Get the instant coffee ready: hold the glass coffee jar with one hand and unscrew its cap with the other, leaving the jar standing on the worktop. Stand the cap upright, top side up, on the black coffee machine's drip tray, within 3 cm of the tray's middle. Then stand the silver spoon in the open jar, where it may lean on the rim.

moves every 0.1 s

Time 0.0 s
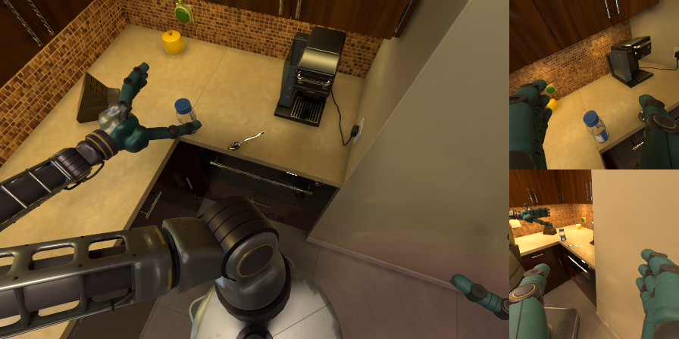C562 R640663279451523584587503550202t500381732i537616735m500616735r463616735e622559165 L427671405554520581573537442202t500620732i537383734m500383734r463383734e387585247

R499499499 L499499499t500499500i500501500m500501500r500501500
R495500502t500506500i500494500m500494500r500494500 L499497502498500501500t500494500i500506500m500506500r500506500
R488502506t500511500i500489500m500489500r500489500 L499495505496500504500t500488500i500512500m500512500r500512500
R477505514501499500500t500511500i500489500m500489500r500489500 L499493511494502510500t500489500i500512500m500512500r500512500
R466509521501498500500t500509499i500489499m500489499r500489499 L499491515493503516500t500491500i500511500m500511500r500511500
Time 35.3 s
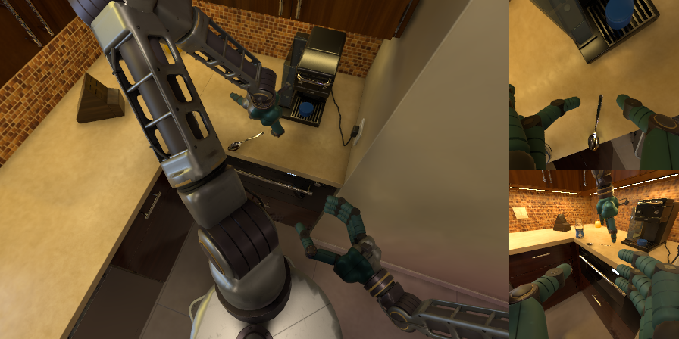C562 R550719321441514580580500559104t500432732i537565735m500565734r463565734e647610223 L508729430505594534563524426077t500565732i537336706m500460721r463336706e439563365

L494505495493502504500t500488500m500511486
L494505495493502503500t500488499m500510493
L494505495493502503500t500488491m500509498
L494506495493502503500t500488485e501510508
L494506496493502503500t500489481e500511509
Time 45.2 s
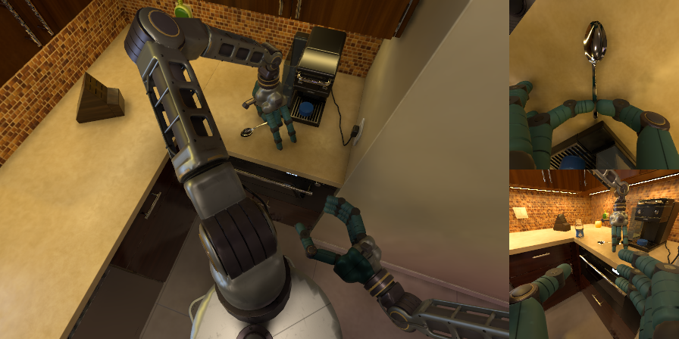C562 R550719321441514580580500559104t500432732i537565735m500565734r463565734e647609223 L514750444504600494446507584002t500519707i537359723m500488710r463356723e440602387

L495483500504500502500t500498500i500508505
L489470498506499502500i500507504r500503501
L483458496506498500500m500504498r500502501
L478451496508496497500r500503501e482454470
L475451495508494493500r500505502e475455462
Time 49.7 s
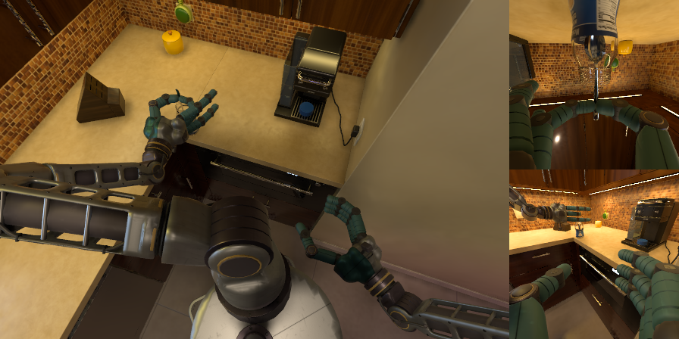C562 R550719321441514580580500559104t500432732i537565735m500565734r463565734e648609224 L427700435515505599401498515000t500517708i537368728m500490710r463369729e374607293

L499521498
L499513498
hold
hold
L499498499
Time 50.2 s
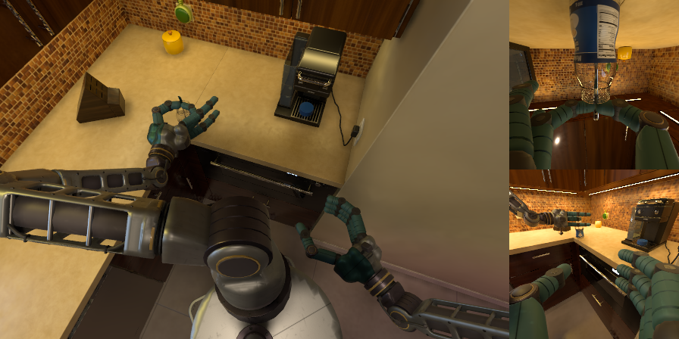C562 R550719321441514580580500559104t500432732i537565735m500565734r463565734e648609224 L427707435515506599401498515000t500517708i537368728m500490710r463369729e373614294

L499499499499500500500
Lm500502499
L500497498t500499500m500501500
L500495498t500501500m500499500
L499488497t500502500
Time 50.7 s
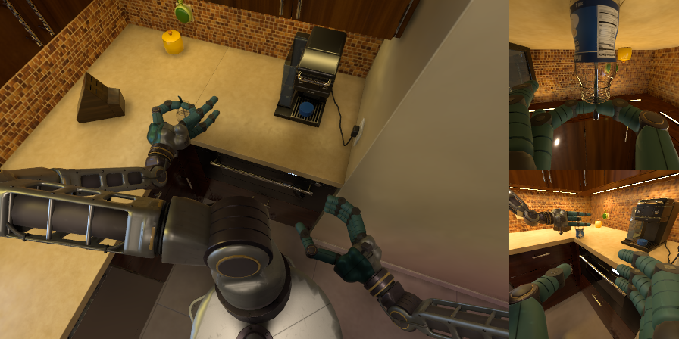C562 R550719321441514580580500559104t500432732i537565735m500565734r463565734e648610224 L427707435515507599401498515000t500517708i537368728m500490710r463369729e373613294

L499481495t500503500m500498500
L498474490t500503500m500497500
L498470484t500506500i500491495m500491500r500491495
L495469473t500510499i500481489m500486500r500479487e508466477
L494469463t500513499i500476484m500485500r500479486e511465472
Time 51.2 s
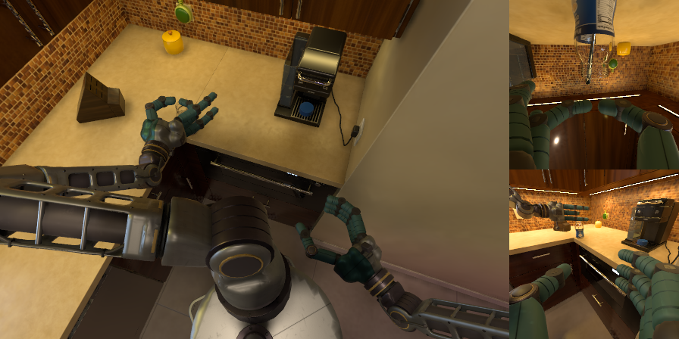C562 R550719321441514580580501559104t500432732i537565735m500565734r463565734e648610224 L426695429515508599401498515016t500524708i537359723m500481710r463359724e376599287

L492471457t500508500i500482487r500481486
L493473457i500487490r500487490
L494479467i500492494r500491493
L496486478i500495496r500496496
L498493491
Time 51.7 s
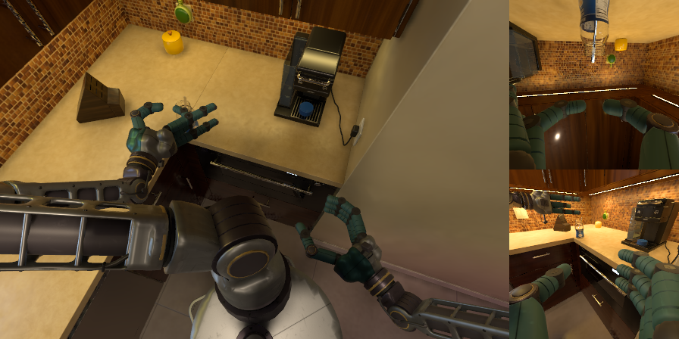C562 R550719322441514580580500559104t500432732i537565735m500565734r463565734e648610224 L423684411515509599401498515034t500533708i537337707m500471710r463337708e383582273

Lr500498498
L499498499r500494494
L499498498r500494494
Lr500494494
Lr500496496
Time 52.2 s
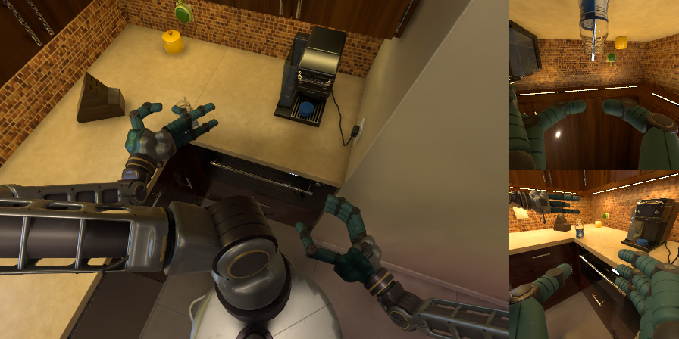C562 R550719321441514580580500559104t500432732i537565735m500565734r463565734e648609224 L423683411515507599401498515034t500533708i537336707m500471710r463341711e383583272

Lr500496496
L500498498
Lr500496496
Lr500496496
Lr500496496
Lr500496496
Lr500496496
Lr500496497
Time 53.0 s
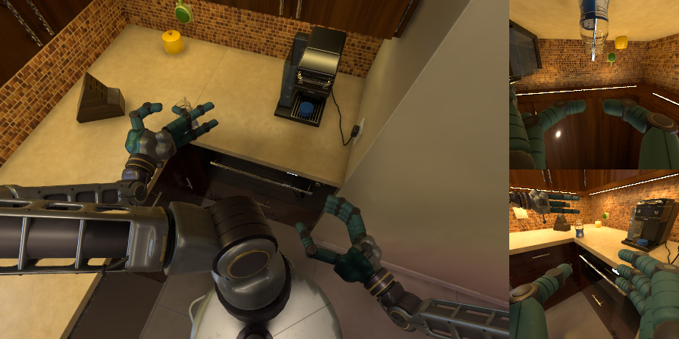C562 R550719321441514580580500559104t500432732i537565735m500565734r463565734e648609224 L423683410515507599401498515034t500533708i537336707m500471710r463346715e383583272

hold
Lr500493494
Lr500494494
Lr500494494
Lr500494494
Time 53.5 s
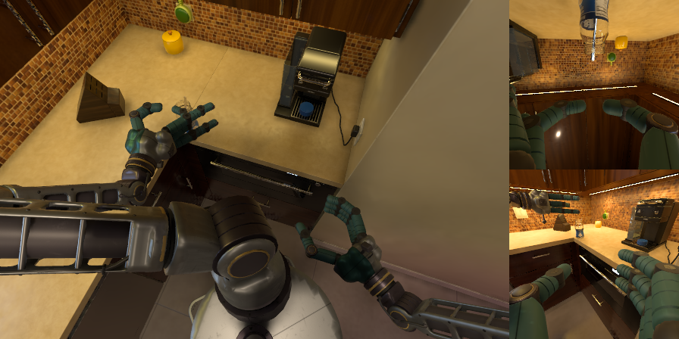C562 R550719321441514580580500559104t500432732i537565735m500565734r463565734e648609224 L423683410515507599401498515034t500533708i537336707m500471710r463344713e383583272

Lr500490491
hold
Lr500494494
Lr500496496
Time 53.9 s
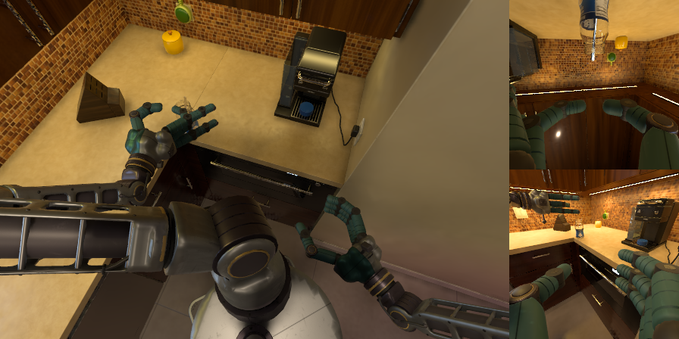C562 R550719321441514580580500559104t500432732i537565735m500565734r463565734e648609224 L423683410515507599401498515034t500533708i537336707m500471710r463338709e383583272

Lr500496496
hold
Lr500494494
done
